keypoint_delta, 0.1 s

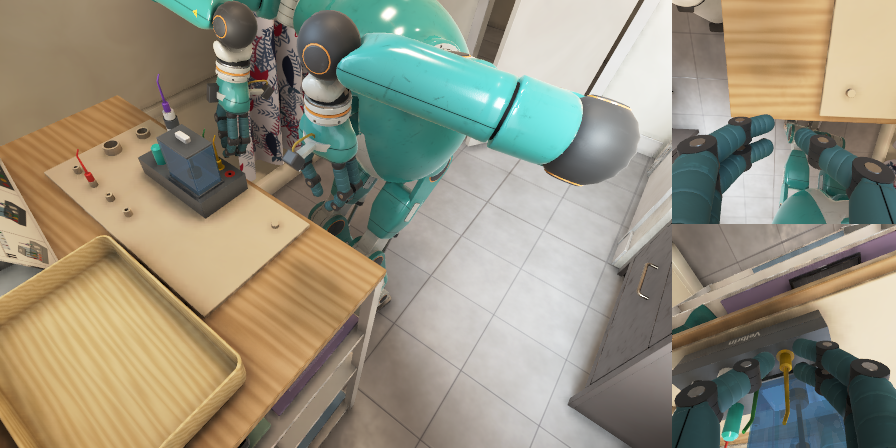R -203 512 645, -19 97 -14, 55 -1 -83, 15, tips 0 -17 146, 12 16 147, -12 15 147. L 0 435 436, 0 100 1, -78 0 63, 17, tips 0 18 146, 12 -16 147, -12 -16 146. Base. Camera 1451, 3 76 65, 100 -4 0

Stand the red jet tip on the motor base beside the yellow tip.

R506460505498500504503500496t500500500i500500500m500500500 L500500500497499503504499497t500500500i500500500m500499500 B500500500
